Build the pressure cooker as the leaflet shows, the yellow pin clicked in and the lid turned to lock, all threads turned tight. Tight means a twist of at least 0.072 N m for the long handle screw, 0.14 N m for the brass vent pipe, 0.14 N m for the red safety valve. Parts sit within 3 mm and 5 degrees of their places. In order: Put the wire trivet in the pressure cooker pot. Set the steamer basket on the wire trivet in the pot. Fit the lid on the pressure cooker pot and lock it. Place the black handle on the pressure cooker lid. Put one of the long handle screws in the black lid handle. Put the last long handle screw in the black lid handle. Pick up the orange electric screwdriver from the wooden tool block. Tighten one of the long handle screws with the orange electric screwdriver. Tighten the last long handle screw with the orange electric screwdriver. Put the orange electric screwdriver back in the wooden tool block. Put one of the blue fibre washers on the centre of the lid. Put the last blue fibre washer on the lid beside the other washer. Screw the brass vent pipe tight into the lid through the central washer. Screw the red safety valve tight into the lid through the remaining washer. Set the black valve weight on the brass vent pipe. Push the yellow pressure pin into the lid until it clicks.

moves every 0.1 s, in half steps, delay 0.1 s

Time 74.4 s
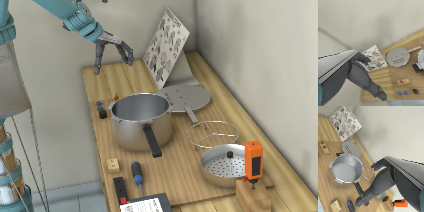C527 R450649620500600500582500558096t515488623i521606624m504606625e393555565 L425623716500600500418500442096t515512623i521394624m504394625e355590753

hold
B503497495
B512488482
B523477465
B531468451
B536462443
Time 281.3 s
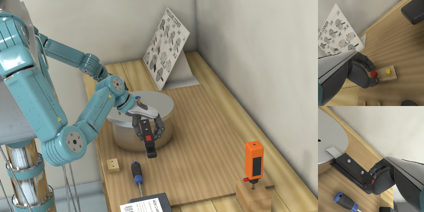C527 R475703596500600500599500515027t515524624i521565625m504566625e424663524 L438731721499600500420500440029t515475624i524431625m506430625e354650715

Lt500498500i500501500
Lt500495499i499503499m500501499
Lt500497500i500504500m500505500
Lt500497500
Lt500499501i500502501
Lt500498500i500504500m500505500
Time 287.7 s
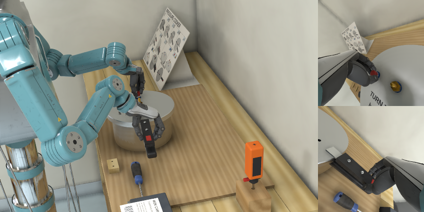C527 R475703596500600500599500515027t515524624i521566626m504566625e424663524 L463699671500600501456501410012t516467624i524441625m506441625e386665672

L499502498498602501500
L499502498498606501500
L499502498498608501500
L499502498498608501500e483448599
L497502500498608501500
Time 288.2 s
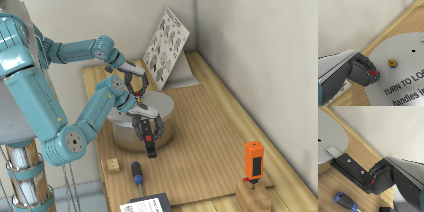C527 R475703595500600500599500515027t515524624i521566625m504566625e424663524 L463700671500600501401500484012t516467624i524441625m506441625e374661696

L497502500498606501500
L497502500498604501500
L498502501497602503500
L500502500497604503500
L500502500498606501500
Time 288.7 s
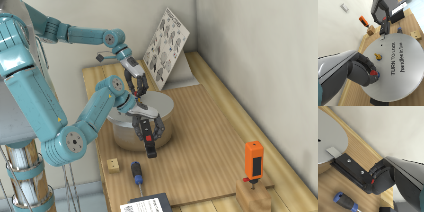C527 R475703595500600500599500515027t515524624i521566625m504566625e424663524 L463700671500600501430499571011t516467624i524440625m506441625e380646713

L499502498498606501500
L499502498498600501500t500491498i499505499m500504498
L499500498500582500500t500497499i500502499m500502499
L497500500500560500500t500501500i500499500m500499500
L497502500501514502500m500499500
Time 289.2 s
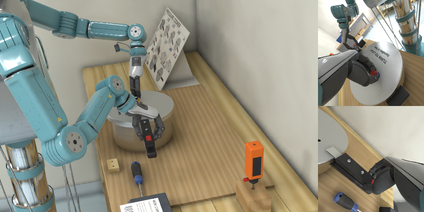C527 R475703596500600500599500515027t515524624i521566625m504566625e424663524 L463700671500600500507500600013t516468624i524440625m506441625e399640705

L500502500501468502500t500501500i500498500m500498500
L498500501502430499500t500502500i500497500m500498500
L500500500502408499500i500498500m500498500
L500500500499398498500t500501500
L502500499499396498500t500499500
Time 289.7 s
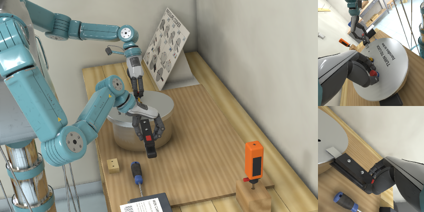C527 R475703596500600500599500515027t515524624i521566625m504566625e424663524 L463700672499600502461498592018t516471624i524437625m506437625e391642710

L500498497499398498500e433536500
L500498497499398498500
L500498497500396497500t500501500i500499500m500498500e457556460
L502498499500394497500t500501500
L503500500502392499500
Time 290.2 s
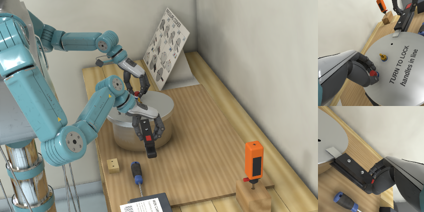C527 R475703596500600500599500515027t515524624i521566625m504566625e424663524 L463700671499600501403499522019t516470624i524437625m506436625e375652709

L503500500502392499500i500499500
L503500500502390499500
L500500500500390500500t499500500
L499502498501394502500e553514410
L499502498501398502500m500501500
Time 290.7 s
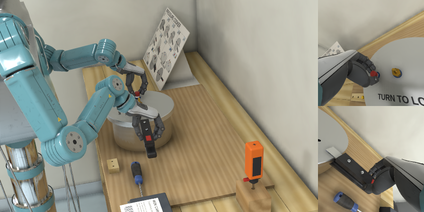C527 R475703596500600500599500515027t515524624i521566625m504566625e424663524 L463700671500600499428500431020t515471624i524436625m506435625e377665685

L502500499503414500500t500495500i500504500m500505500
L500500497501436502500
L499500498501478502500t500498500
L500500500501526502500t501498499i499499500m500500499
L500500500501566502500t501493498i499501500m500502499e464504560
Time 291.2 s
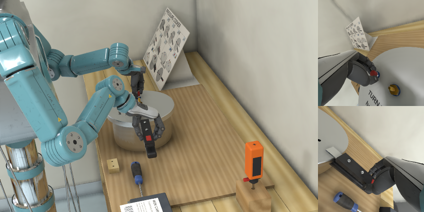C527 R475703596500600500599500515027t515524624i521566625m504566625e424663524 L463700671500600501471501404015t515469625i524439625m506439625e388665669

L500502500498590501500t501488497i499503499m500504498
L500502500498602501500t500488496i499504498m500505498
L497500500498606501500t500488496i499505498m500506498e454478602
L497500500498608501500
L499500498498608501500t499489497
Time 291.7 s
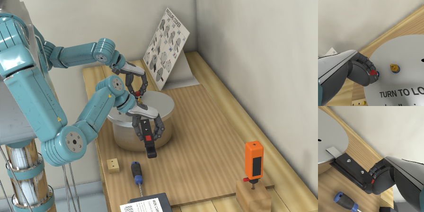C527 R475703596500600500599500515027t516524624i521566625m504566625e424663524 L463700671499600501409500458012t516466624i523439625m506439625e377663690

L499500498498608501500
L499500498498608501500
L500500500497606500500
L498500501497604500500
L498500501498602501500
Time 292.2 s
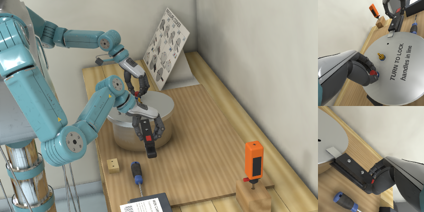C527 R475703595500600500599500515027t515524624i521566625m504566625e424663524 L463700671500600501415499552012t516467624i523439624m506440625e376649711

L500500500498602501500
L500500500498602501500
L499500498498602501500
L500500497498590501500t499495499i500502500m500503499
L500500497500570500500t500499500i500499500m500501500
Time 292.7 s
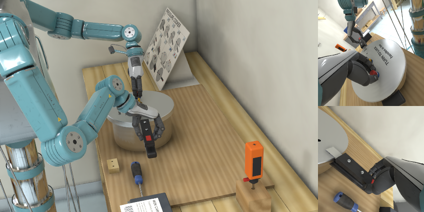C527 R475703596500600500599500515027t515524624i521565625m504566625e424663524 L463700672500600500490500599012t516467624i523439625m506440625e393641709

L499500498500546500500t500501500m500499500
Lt500501500i500498500m500498500
Li500498500m500497500
Lt500501500m500498500
Lt500500499i500501500
L502500499500488500500
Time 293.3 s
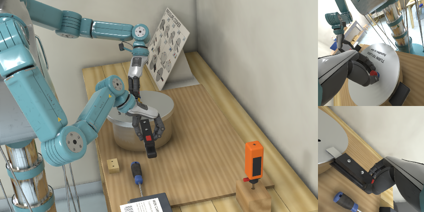C527 R475703596500600500599500515027t515524624i521565625m504566625e424663524 L463700671500600500517500599017t516469625i523437625m506437625e403638702

L500500500500466500500
L500500500502438499500
L500500500502414499500
L500500500500402500500
L500500500499398498500
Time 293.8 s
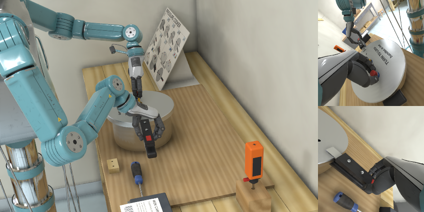C527 R475703596500600500599500515027t515524624i521565625m504566625e424663524 L463700671500600501476499597017t516470624i523438625m506436625e392642709

L499500498499398498500e429530511
L499500498499398498500
L502500499500396500500e455550470
L503500500500394500500t499501500i500499500m500499500
L503500500500392500500
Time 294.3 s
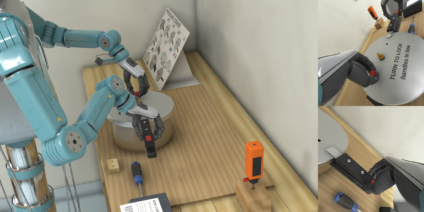C527 R475703596500600500599500515027t515524624i521566625m504566625e424663524 L463700671499600501408499539017t516469624i523438625m506436625e376651710

L501500502502392499500
L501500502502392499500i500499500
L500502500502392499500
L500502500501392502500e548522404
L500502500501396502500
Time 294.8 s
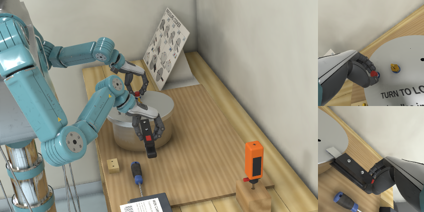C527 R475703596500600500599500515027t515524624i521566625m504566625e424663524 L463700671501600500417500445019t515471624i523437625m506436625e376664688

L502500499503406503500t500497501i500502501m500504500
Rt501520495 L499502496503426503500t500501501i500503501m500505500e549492437
L499500496501460502500i500504500
L500500500501506502500t500495499i500502499
L500500500501548502500t501490497i500503498m500503498
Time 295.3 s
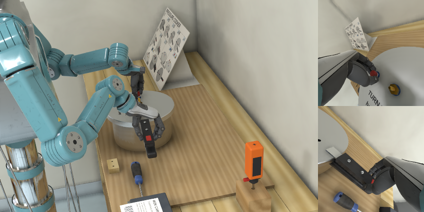C527 R475703596500600500599500515027t515524624i521565625m504566625e424663524 L463700671500600500474500404017t515471625i523439626m506439625e388665671

L499502498500580500500t501487497i499504499m500504498
L497502500498598501500i499504499m500504498e448494591
L498500501500606503500t500489497i499505499m500505498
L500500500500608503500t499489497i499506498m500506498
L499502498498608501500
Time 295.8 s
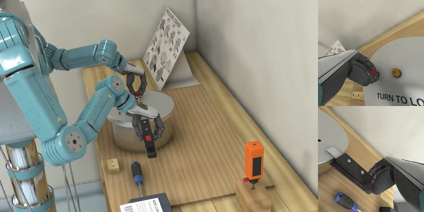C527 R475703596500600500599500515027t515524624i521565625m504566625e424663524 L463700671499600501418500443012t517467624i523440625m506440625e378664688

L499502498497610500500
L497502500497610500500
L498500501498608501500
L498502501498604501500
L500502503498602501500
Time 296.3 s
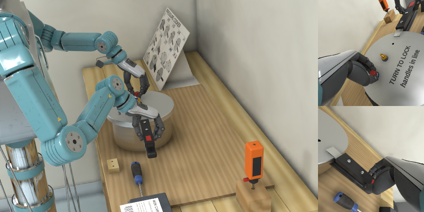C527 R475703596500600500599500515027t515524624i521565625m504566625e424663524 L463700671499600501407499538012t516467624i523440625m506440625e376650710

L500500503498602501500
L501500502498602501500
L500502500498602501500
L500500500498596501500t499492498i500503499m500504498
L500500500500578500500t500498500i500501500m500501500
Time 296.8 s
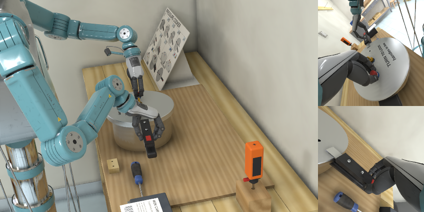C527 R475703596500600500599500515027t515524624i521565625m504566625e424663524 L463700671500600501475499597012t516467624i523440625m507440625e392641709

L500500500500550500500t500501500i500499500m500499500
L500500500501504502500t500501500i500498500m500498500
L500502500501458502500t500502500i500498500m500498500
L500502500502424499500i500497500m500497500
L500500500502406499500i500498500m500498500
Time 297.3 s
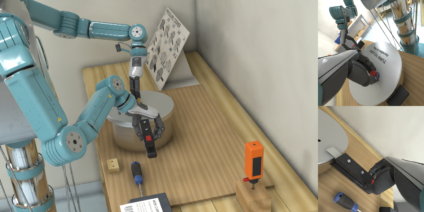C527 R475703596500600500599500515027t515524624i521565625m504566625e424663524 L463700671499600501499499600016t516470625i524439625m507438625e398640705

L500498500500398497500
L500498497499398498500i500499500m500499500e425524522
L500500497499398498500t499501500e438536499
Rt503521495 L502500499499398498500
L502500499499396498500i500499500
